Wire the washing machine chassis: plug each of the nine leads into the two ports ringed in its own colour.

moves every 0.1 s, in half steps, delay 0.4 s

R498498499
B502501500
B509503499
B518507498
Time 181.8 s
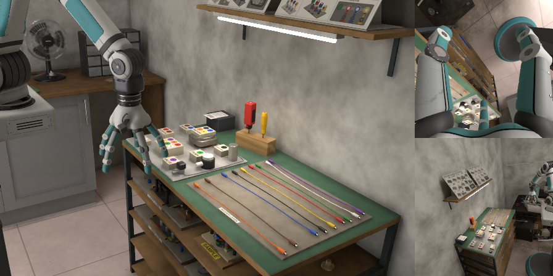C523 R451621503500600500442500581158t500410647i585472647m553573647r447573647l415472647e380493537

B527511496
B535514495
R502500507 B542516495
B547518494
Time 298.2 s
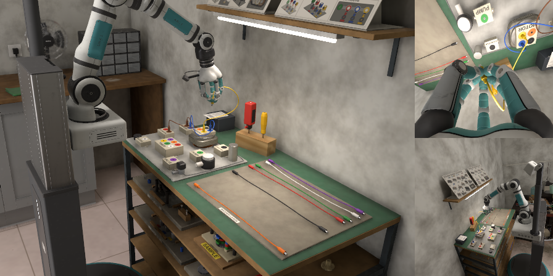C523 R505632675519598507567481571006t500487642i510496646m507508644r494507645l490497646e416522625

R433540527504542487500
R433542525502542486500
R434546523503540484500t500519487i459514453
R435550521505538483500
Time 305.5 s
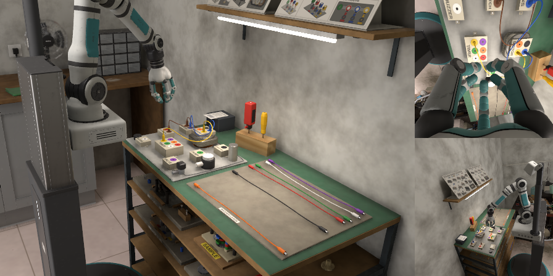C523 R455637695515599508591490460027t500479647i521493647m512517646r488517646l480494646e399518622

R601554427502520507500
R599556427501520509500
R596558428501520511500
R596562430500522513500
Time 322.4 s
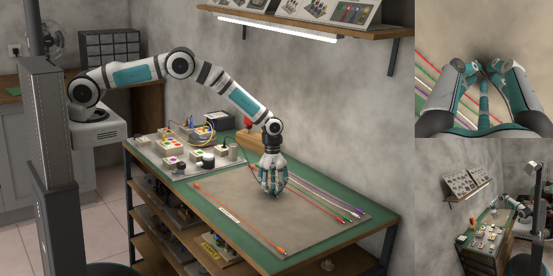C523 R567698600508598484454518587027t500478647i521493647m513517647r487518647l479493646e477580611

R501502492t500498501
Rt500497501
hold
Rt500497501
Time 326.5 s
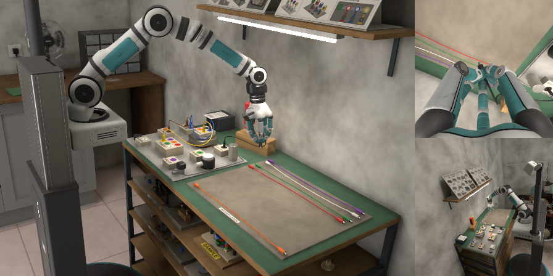C523 R552654625513599491503509600003t500492639i509495646m508506643r492507644l491495645e455544619

R409452582523570499500
R402464578523572501500
R395476574520572502500
R397492566512568502500
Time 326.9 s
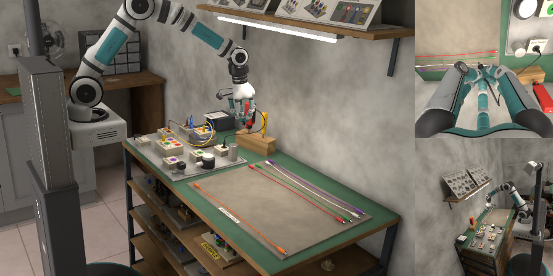C523 R537639644516599501549491587003t500492639i509495646m508506643r492507644l491495645e438531622

R406506558506562500500
R419516556503556499500
R440522563497552495500
R459526571494548492500
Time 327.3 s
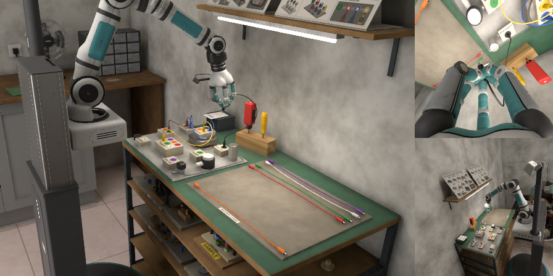C523 R516632661519598507585480548003t500492639i509495646m508506643r492507644l491495645e420523623

R473528579493546489500
R485528586492546485500
R495530589489548482500
R503534595488548477500
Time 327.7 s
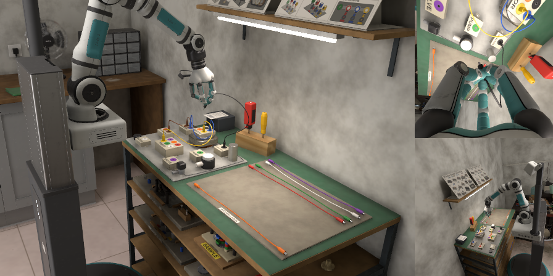C523 R499635674523597499597477509003t500492639i509495646m508506643r492507644l491495645e413521626

R509540604488548473500
R512546607490546472500
R513554603494542473500
R513564592498536474500
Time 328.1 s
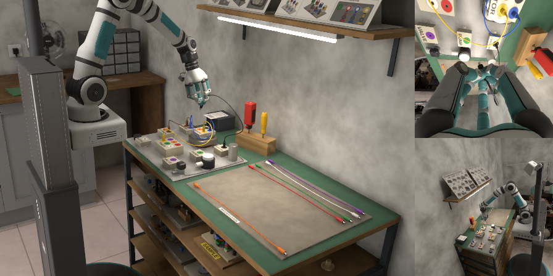C523 R496641691530594483592467479003t500492639i509495646m508506643r492507644l491495645e419526640

R509580572500528479500
R505588550502518486500
R504576527502508492500
R501556509503502497500
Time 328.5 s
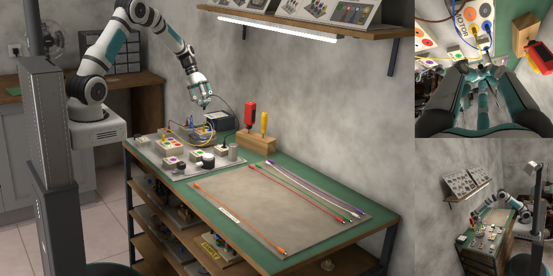C523 R498651714538585464572448454003t500492639i509495646m508506643r492507644l491495645e427543664

R500526500
R499506496
hold
hold
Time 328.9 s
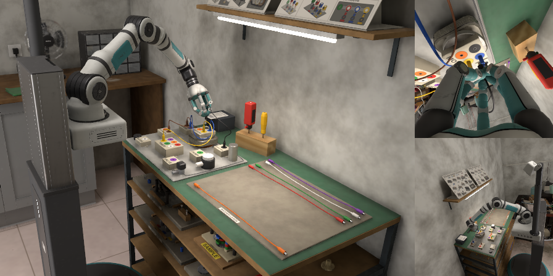C523 R500668726541580457558441445003t500492639i509495646m508506643r492507644l491495645e431562678

R501498498
hold
hold
hold
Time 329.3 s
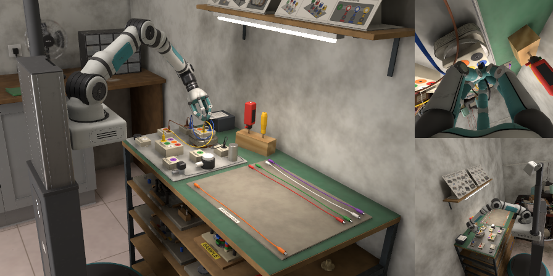C523 R500672726542581458558441444003t500492639i509495646m508506643r492507644l491495645e431564679

hold
hold
hold
R500506494
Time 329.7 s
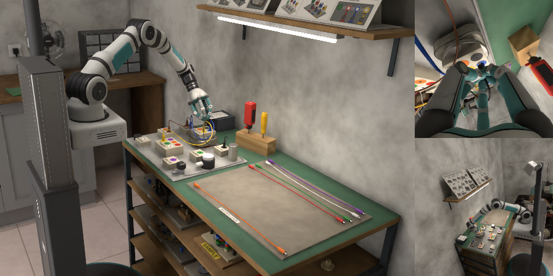C523 R500672726542581458558441444003t500492639i509495646m508506643r492507644l491495645e431564679

R502516492
R502518494
R501512498
R499508497
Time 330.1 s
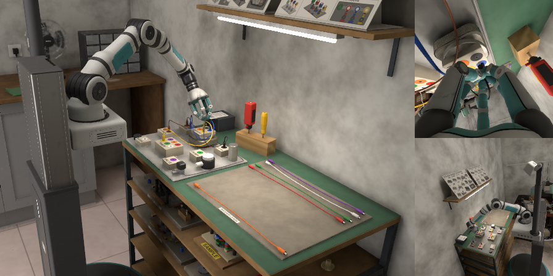C523 R500672726542581458558441444003t500492639i509495646m508506643r492507644l491495645e431564679

R499510497
R499512497
R499516496
R502522494
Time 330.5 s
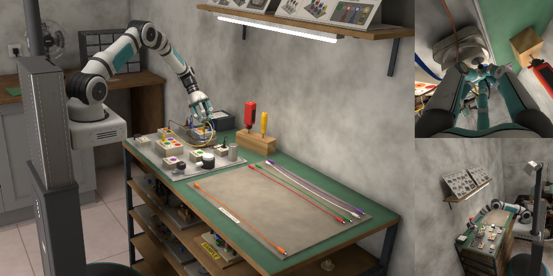C523 R501675726542581458558441444003t500492639i509495646m508506643r492507644l491495645e432566680

R502526492
R505528491
R506530489
R506532489
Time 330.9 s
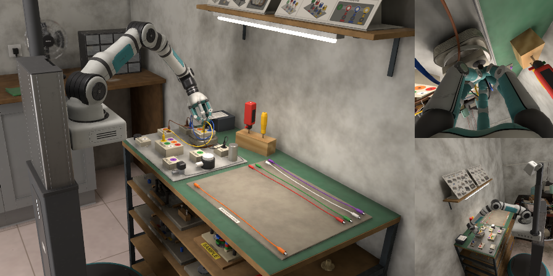C523 R500677726542581458558441444003t500493639i509496646m508506643r492507644l491495645e432567680

R505530491t500515488i460514458m477472466r524470464l538514461
R504518493t500512491i463513465m479475472r522472470l535513467
R502508494t500509494i467512471m481478478r520476476l531511473
R501506496t500509494i468512472l530512474
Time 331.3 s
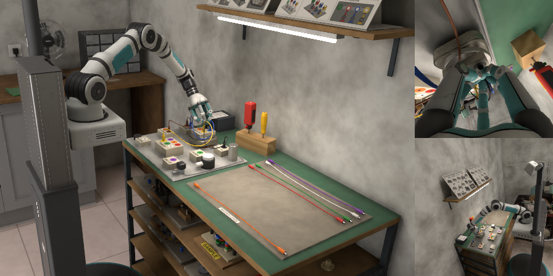C523 R500678726542580458558441444003t500493639i509496646m508507643r492508644l491496645e433568681

R502506494t500510493i467512470r520476475l531512472
R502506494t500511492i466513469m480477476r521475474l532513471
Rt500512492i465513468m480476475r521474473l533513470
R502504494t500512491i464513467m479476474r522474472l534513469
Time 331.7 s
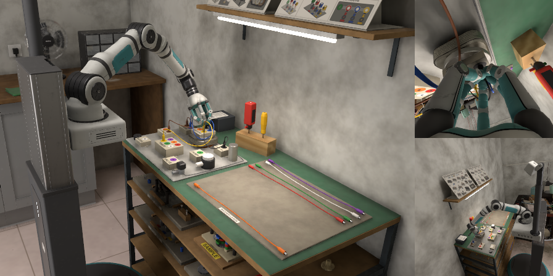C523 R500678726542580458558441444003t500492639i509496647m508506643r492508645l491495646e433568681

R502500494t500513490i463513465m479475472r522473470l535514467
R502496494t500514490i463514464r523472469l535514466
R501494496t500514489i462514463m478474471r523472468l536514465
Rt500515489i461514462m478474470r524471467l537515464
Rt500516488i461515460m477473468r524471466l537515463
Rt500516487i460515459m477473467r524471465l538515461
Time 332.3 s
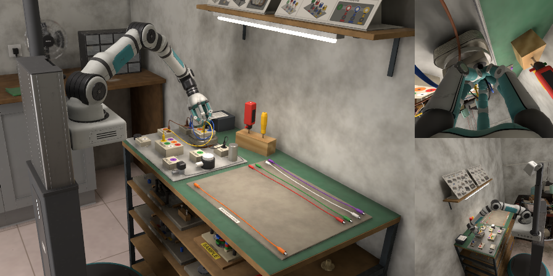C523 R500678726542581458558441444003t500492640i509495647m508506643r492507645l491495646e433568680

hold
Rt500510493i469512472m482480478r519478476l529512474
Rt500497502i491505491m494497495r507495494l508505492
Rt500488506i509499499m504510502r497509501l491499500
Rt500486507i512498500m505512503r495511502l489499501
Rt500485507i513499501m505513504r495512502l488498501
Rt500494503i508499502m503507503r496507502l493499502
Rt500499501i502500501m501502501r499502501l498499501
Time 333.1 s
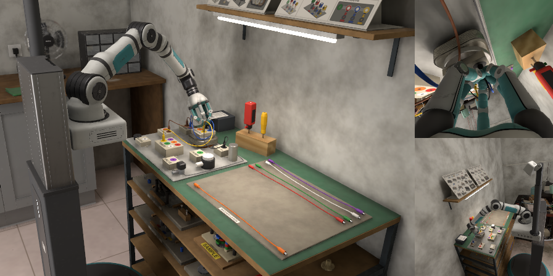C523 R501678726541581458558441444004t500492640i510495647m508506643r492507645l490495646e433567680

Rt500502499m500499500
R497494497r501499500l501500500
R497484497
R497464497
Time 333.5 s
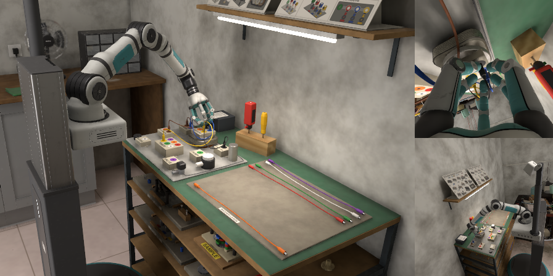C523 R501677726542581458558441444029t500477647i521494646m513518647r487518646l479493646e433567680

R497440497
R492410491508500502500
R487390488519498506500
R483394482534496511500
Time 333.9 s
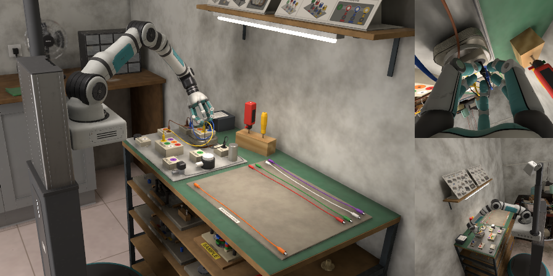C523 R500675726542581458558441444027t500479646i521494647m513518647r487518647l479493647e432566680

R481412479544494514500
R480422477550494516500
R477420472553494517500
R475416467557494518500
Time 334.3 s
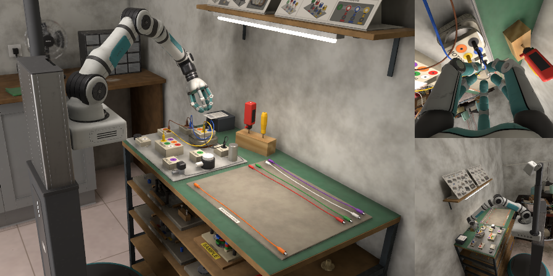C523 R498656725540585467561448440027t500479646i521494647m513518647r487518647l479493647e429553672

R494428446551496516500
R527454416536500512500
R557492399518502510500
R578528401505504510500
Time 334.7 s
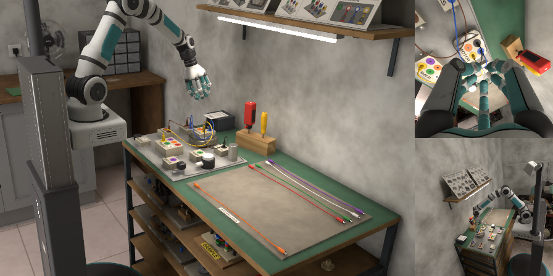C523 R494640721530595503568480429027t500479646i521494647m513518647r487518647l479493647e421532651

R585554410498506512500
R589562413497506516500
R587566412496506518500
R586568414496506520500
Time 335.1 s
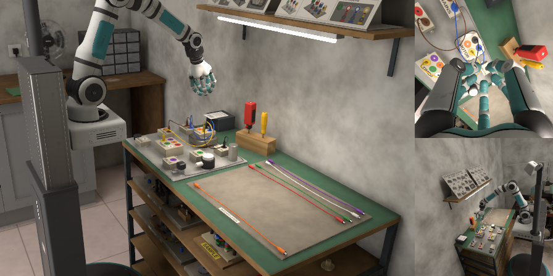C523 R498632707523594524569502427027t500479646i521494647m513518647r487518647l479493647e417524633

R583572417493506521500
R582576419493506521500
R577582422494506519500
R574588425495506517500
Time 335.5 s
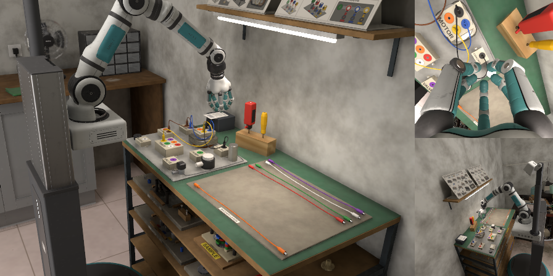C523 R519647686511597522565510424027t500479646i521494647m513518647r487518647l479493647e432530633

R571592430496504513500
R567596435496504511500
R558588443496504507500
R544572453
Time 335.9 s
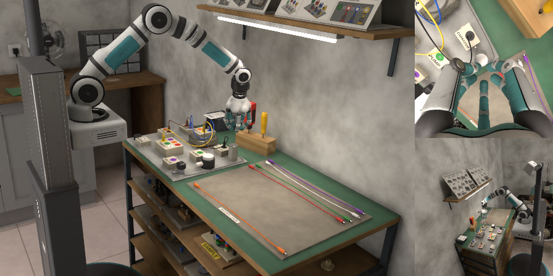C523 R534662672498598518560515421027t500479646i521494647m513518647r487518647l479493647e453545632

R529546469
R511520487
R501502496
hold
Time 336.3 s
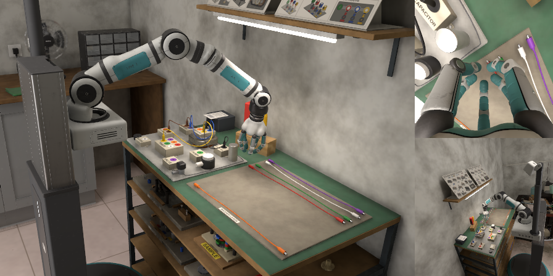C523 R548682658489598515556519419027t500479646i521494647m513518647r487518647l479493647e470567629

hold
hold
R500518500
R501538498501502503500
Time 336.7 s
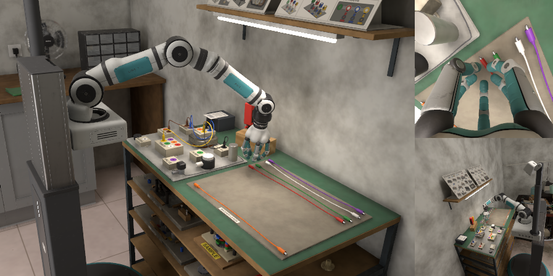C523 R552688654490598515556518419027t500479646i521494647m513518647r487518647l479493647e473573627

R501544498
R501532498500500500500
R498524499
R498518499
R498510499
